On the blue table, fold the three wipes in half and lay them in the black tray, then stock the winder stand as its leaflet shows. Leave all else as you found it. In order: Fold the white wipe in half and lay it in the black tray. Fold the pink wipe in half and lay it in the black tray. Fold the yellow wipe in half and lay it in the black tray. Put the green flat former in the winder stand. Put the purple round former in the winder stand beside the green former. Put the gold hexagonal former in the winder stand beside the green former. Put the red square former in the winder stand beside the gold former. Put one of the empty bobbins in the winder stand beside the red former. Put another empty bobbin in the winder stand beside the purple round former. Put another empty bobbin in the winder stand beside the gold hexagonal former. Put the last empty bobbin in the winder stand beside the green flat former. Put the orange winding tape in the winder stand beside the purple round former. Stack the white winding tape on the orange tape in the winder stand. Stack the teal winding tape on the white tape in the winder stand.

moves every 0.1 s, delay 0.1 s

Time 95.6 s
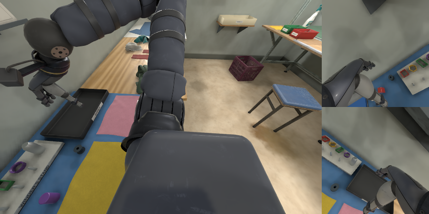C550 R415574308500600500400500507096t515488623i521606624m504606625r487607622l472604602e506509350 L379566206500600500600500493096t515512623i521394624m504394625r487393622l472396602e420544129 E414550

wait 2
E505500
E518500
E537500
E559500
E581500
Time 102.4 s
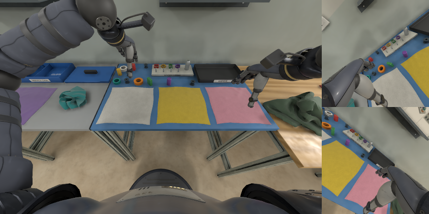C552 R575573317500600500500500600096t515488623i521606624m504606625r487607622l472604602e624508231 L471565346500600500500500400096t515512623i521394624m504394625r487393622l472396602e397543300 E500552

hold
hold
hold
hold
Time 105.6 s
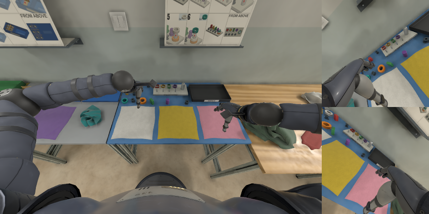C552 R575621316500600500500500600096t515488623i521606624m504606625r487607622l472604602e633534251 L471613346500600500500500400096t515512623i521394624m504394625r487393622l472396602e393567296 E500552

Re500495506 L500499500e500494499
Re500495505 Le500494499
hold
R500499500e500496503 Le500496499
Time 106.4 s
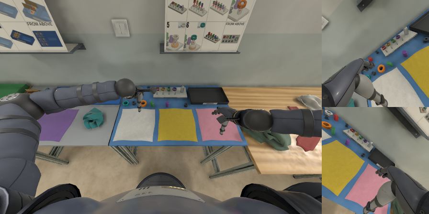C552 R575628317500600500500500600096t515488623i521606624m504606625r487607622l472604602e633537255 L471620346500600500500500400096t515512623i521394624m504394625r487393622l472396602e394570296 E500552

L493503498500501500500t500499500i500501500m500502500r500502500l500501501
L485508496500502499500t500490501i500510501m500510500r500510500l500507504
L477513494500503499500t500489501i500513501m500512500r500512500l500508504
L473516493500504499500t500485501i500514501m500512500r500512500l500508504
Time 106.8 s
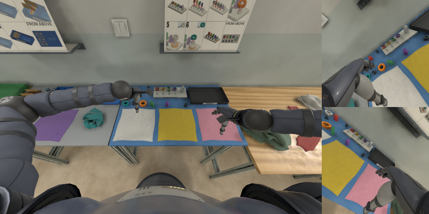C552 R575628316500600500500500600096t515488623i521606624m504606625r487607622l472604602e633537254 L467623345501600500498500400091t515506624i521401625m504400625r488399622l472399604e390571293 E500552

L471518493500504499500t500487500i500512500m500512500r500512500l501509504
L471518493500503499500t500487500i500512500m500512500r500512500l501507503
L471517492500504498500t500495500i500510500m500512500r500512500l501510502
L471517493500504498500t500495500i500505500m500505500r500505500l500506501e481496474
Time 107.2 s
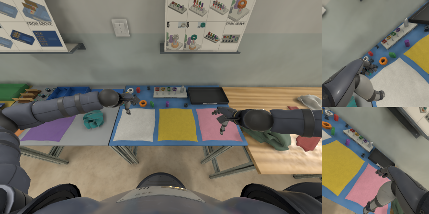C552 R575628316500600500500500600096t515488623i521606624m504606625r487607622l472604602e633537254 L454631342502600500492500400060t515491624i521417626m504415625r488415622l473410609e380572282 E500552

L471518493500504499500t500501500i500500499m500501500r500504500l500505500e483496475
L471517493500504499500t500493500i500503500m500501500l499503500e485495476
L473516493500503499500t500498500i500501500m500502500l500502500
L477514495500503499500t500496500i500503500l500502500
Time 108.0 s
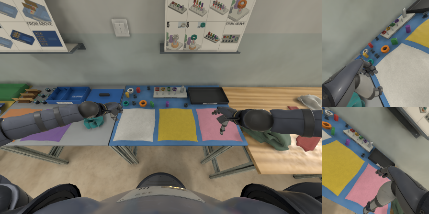C552 R575628316500600500500500600096t515488623i521606624m504606625r487607622l472604602e633537255 L434643337505600499483500401044t515481624i521424625m504422625r488420622l473419609e369570264 E500552

hold
Lt500501500
hold
L500500500
hold
R503499501500501500500
R508499502500502499500
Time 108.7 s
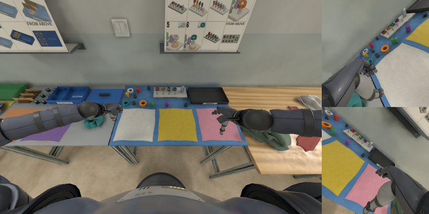C552 R575628316500600500500500600096t515488623i521606624m504606625r487607622l472604602e633537255 L434643337505600499483500401050t515486624i521421625m504421625r488420622l473419609e369570264 E500552

R513500504501503499500
R518500505501504498500e505508488
R522500505501505498500e506511484
R526501505500505498500e507514480
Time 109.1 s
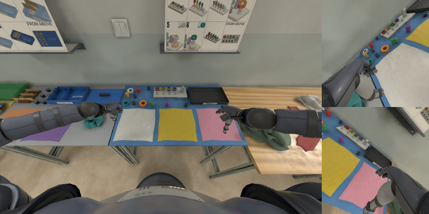C552 R582628318502600501506499600096t515488623i521606624m504606625r487607622l472604602e635539251 L434643337505600499483500401050t515486624i521421625m504421625r488420622l473419609e369570263 E500552

R528503505500506498500e507518479
R528505504500507499500e506522479
R527508503499506500500e504526480
R524512503498505501500e503530482
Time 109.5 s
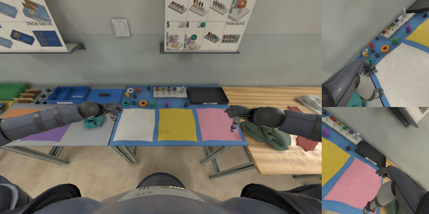C552 R594630320504600500515499599096t515488623i521606624m504606625r487607622l472604602e638547242 L434643337505600499483500401050t515486624i521421625m504421625r488420622l473419609e369570264 E500552

R519516502497505502500e502535484
R513519502496503503500e499540487
R504522505496501505500e496545492
R493524508496498507500e492547500
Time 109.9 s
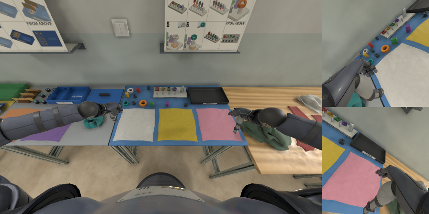C552 R601637322499600495521505598096t515488623i521606624m504606625r487607622l472604602e638562234 L434643337505600499483500401050t515486624i521421625m504421625r488420622l473419609e369570264 E500552

R483526510495495508500e489548506
R472525514496492508500e485548513
R460523518497489509500e481546521
R449519521497485509500e477543528
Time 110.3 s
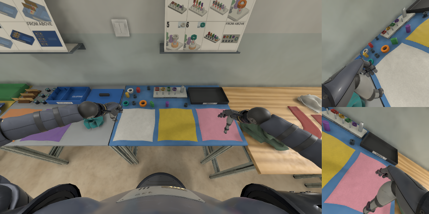C552 R591648327488598487510514599096t515488623i521606624m504606625r487607622l472604602e633583237 L434643337505600499483500401050t515486624i521421625m504421625r488420622l473419609e369570264 E500552

R441513524498482508500e474538535
R433506526500480508500e471531541
R426501524500480507500e467526545
R419498518499483505500e463520548
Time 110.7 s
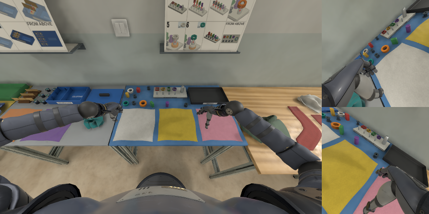C552 R563653337480596480480516597096t515488623i521606624m504606625r487607622l472604602e622601252 L434643337505600499483500401050t515486624i521421625m504421625r488420622l473419609e369570263 E500552

R415497510497489502500e461513549
R417496502497496498500e460506546
R424494497498502496500e461501542
R433492494500504495500e463496538
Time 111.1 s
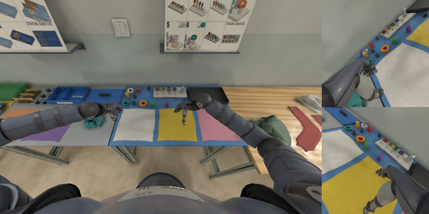C553 R526652340483595472467521592096t515488623i521606624m504606625r487607622l472604602e604607274 L434643337505600499483500401050t515486624i521421625m504421625r488420622l473419609e369570263 E500552

R441491494503504494500e465493535
R448489495506504494500e466489532
R454488494507504495500e468487528
R460488495508504496500e470486524
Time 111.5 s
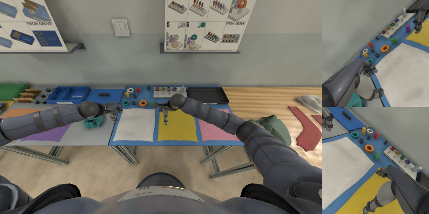C552 R501648338490597479475518595096t515488623i521606624m504606625r487607622l472604602e588604290 L434643337505600499483500401050t515486624i521421625m504421625r488420622l473419609e369570263 E500552

R467489495508504497500e473486520
R473489496508503498500e477486516
R478490497508502498500e480488513
R483492498507502498500e483490511
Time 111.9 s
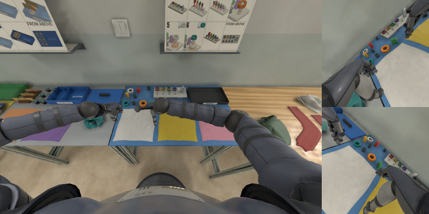C552 R487643337494599491480507598096t515488623i521606624m504606625r487607622l472604602e576598299 L434643337505600499483500401050t515486624i521421625m504421625r488420622l473419609e369570264 E500552

R487494498505502499500e488492508
R492496499503501500500e492494505
R496498499502500500500
hold
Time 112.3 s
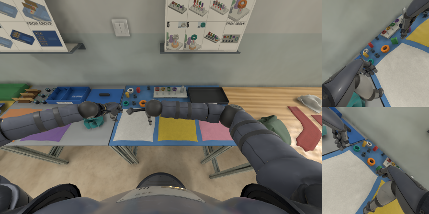C552 R482641337495600499483500598096t515488623i521606624m504606625r487607622l472604602e570594303 L434643337505600499483500401050t515486624i521421625m504421625r488420622l473419609e369570263 E500552

hold
hold
R500502500t500505501i500495501m500494500r500494500l500496502 L500503500
R500506500t500512501i500488501m500488500r500488500l500491505 L500506500
R500509500i500487501m500488500r500488500l500492504 L501508500
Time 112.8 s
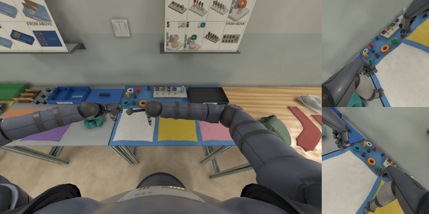C552 R482641337495600499483500598096t515489623i521604625m504605625r488605622l472604603e570594303 L434643337505600499483500401050t515486624i521421625m504421625r488420622l473419609e369570264 E500552

R500511500t500513500i500488500m500488500r500488500l500494503 L501510500
R500512500t500512500i500489500m500488500r500488500l501492503 L500511500
R500512500t500513500i500489500m500488500r500488500l501492503 L500511500500500499500
R500512500t500504500i500499500m500499500r500494500l501492502 L500510500
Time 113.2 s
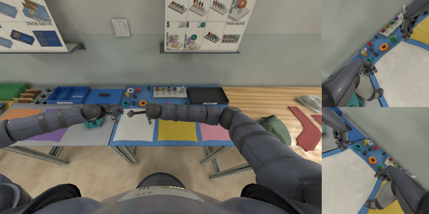C552 R482646337495600499482500598069t515505624i521588626m504589625r488589622l472594607e570596302 L434648337505600499483500401050t515486624i521421625m504421625r488420622l473419609e369572264 E500552

R500512500t501513500i500495500m500498500r500495500l500492500 L500511500
R501511500t500499500i500499500m500499500l500496500 L501511500
R500511500t500511499i500492499m500494499l499497499 L501511500
R500512500t499498500i500498500m500497500l500499500e499503498 L500510500
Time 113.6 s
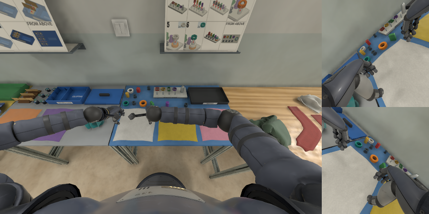C552 R482651337495600499482500598052t516516625i521581626m504584625r488581622l473583609e570598300 L435653337506600499483500402050t515486624i521421625m504421625r488420622l473419609e370574265 E500552

R500512500t500506500i500497500e499502499 L500510500
R500512500t500496500i500501500m500499500e499503498 L500511500
R500512500 L500511500
R501512500 L500511500
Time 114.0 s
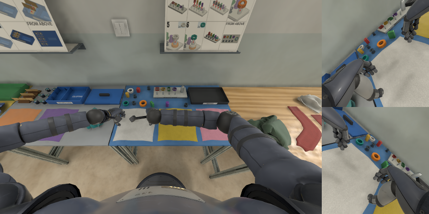C552 R482657337495600499482500598047t515518624i521578625m504581625r488580622l473582609e569600300 L435658337506600499483500401050t515486624i521421625m504421625r488420622l473419609e371576266 E500552

R500512500 L500511500
R500511499 L500509500
R500509500 L500508501
R500507500 L500506500
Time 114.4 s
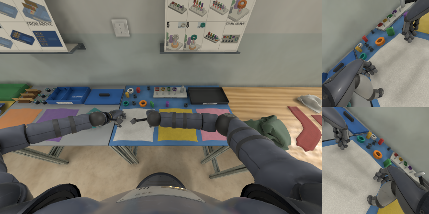C552 R482662337495600499482500598050t515514624i521579625m504580625r488580622l473582609e568602298 L435662337506600499483500401050t515486624i521421625m504421625r488420622l473419609e372579266 E500552

R500505500 L500504500
R501502500 L500502500
hold
hold
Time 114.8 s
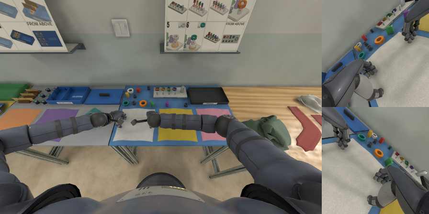C552 R482664337495600499482500598050t515514624i521579625m504580625r488580622l473582609e568603297 L435664337506600499483500401050t515486624i521421625m504421625r488420622l473419609e373580267 E500552

hold
R500501500 L500500500
R500502500 L500501500
R500503500 L501503500
R500503500 L501503500
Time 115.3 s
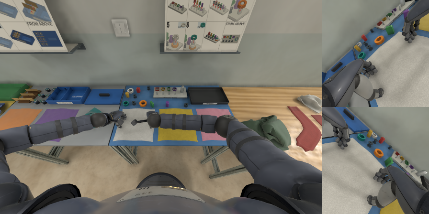C552 R482665337495600499482500598050t515514624i521579625m504580625r488580622l473582609e568604297 L435665337506600499483500401050t515486624i521421625m504421625r488420622l473419609e373580267 E500552

R500503500 L500503500
R500504499
Rm500500501 L500503499
Rm500499501
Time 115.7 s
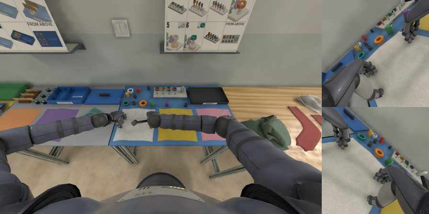C552 R482666337495600499483500598050t515514624i521579625m504580624r488580622l473582609e568604297 L435665338505600500483501401050t515486624i521421625m504421625r488420622l473419609e373580267 E500552

R500504500
Rm500499501 L500504499
Lm500499501
Rt500501501m500500502
hold
R500504499
Rm500500501
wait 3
R500504499500500500500 Lm500498501
Rt500504499i500499500m500498500r500493500l500493500 Lt500497500i500502500m500501500r500506500l500506500
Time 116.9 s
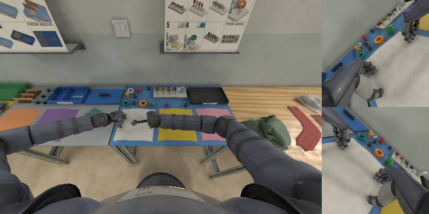C552 R482665337495600500483499598050t515514625i521579625m504579626r488580622l473582609e568604298 L435665338505600500483501401050t515486624i521421625m504421625r488420622l473419609e373580267 E500552

Rt501509499i500496500m500497499 L500503499t500491499i500504500m500502500
R500503500t501514498i500493500m500495499 Lt501486498i500507499m500504499
R500503500t501514498 L500504500500501500500t501486498i500507499r500503500
Rt502519496i500491499m500493499r500498500l500498500 Lt501486497i500508499m500507499r500503500l500503500
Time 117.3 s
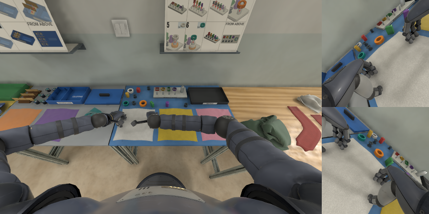C552 R482665337495600500482499598040t515521624i521574625m504578625r488574622l473575609e568604297 L435665338505600500483501402037t515476623i521426625m504421625r488426622l473424609e373580267 E500552

R501503500t501511498m500493499r500496500l500496500 Lt500492499m500507500r500504500l500504500
R501503499t500503500i500496500r500495500l500495500 L500503498t500498500i500502500r500504500l500504500
Rt499497501m500494500r500494500l500495500 Lt499514503i500494501m500502501r500496500l500496500
R500500500500500500500t499495501i500501500l500496500 L500500500500500500500
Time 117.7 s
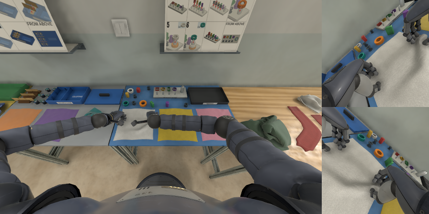C552 R482666337495600501482498598022t516533622i521567625m504574624r488569622l472571609e568604297 L435665338505600501482502402025t516468622i521432624m504424625r488430622l473428609e373581267 E500552

Rt499497501m500494500r500497500l500497500 Lm501502501
Rr500498500l500498500 Lt500506500
Ri500499500 Lt500505500
Rl500499500
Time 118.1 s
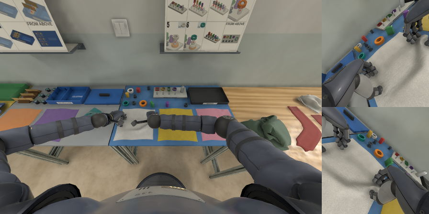C552 R482665337495600501482498598024t515530623i521568624m504570625r488565622l472567609e568604297 L435665338505600501482502402039t515480624i521426625m504425626r488425622l473423610e373581267 E500552

Rm500498500r500499500l500499500 Lt500503501
R500501500t500499500 Lm500500499
R500502500t500498501i500501501r500499500l500499500 L500503499
R500503499t500497501
Rr500499500l500499500
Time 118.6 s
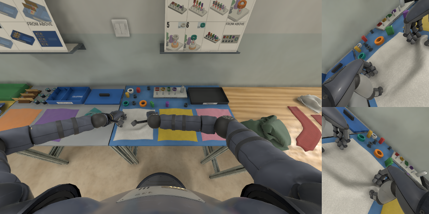C552 R482666338495600501482498598023t515530623i521568625m504568625r488564622l472566609e567604297 L435665338505600501482502402041t515481625i521426625m504425625r488425622l473423610e373581267 E500552

Rr500499500l500498500
R500504500 L500504500
Rr500499500
Lt501501500r500501500
Rt500505499i500496499m500497500 Lt501495500i500505500m500504500r500505500l500504500
R500503499t501515496i500491498m500494499 L500503500
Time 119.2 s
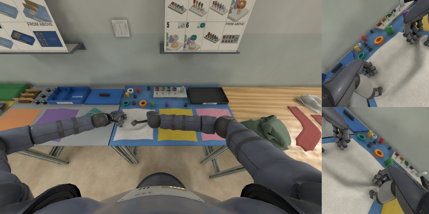C552 R482666338495600501482498598024t515529623i521568625m504568625r488563622l472564609e567604297 L435665339505600501482502402041t514481624i521426625m504425625r488425622l473423610e373581267 E500552

Rt503525491i499485496m501491498 Lr500505500
Rt503524490i499487495m501490497r500499500l500499500 Lt501495500i500505500m500504501r500505500l500504500
R500503500t502516493i500490497m500491498r500497500l500497500 Lt501494500m500504501r500505500l500504500
R500503500 Li500504500m500504500r500505500l500504500
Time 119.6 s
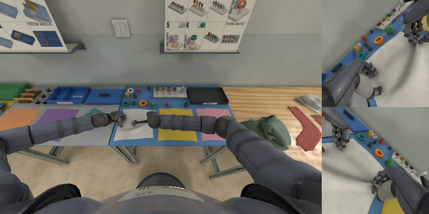C552 R482666338495600501482498598001t516545619i520558623m504563623r488562622l472564609e567604297 L435665338505600500482501402034t514480625i521431625m504430625r488431622l472427610e373580267 E500552

Ri500490497m500493499r500497500 Lt501499500i500505500m500506500r500505500l500505500
R501504500t501514494i499488496m501492498r500497500l500498500 L499502501r500505500l500505500
Rt501515493r500497500l500497500 Li500505500m500505500r500505500l500506500
Ri499487496m500492498 L500503501i500505500m500506500r500505500l500506500
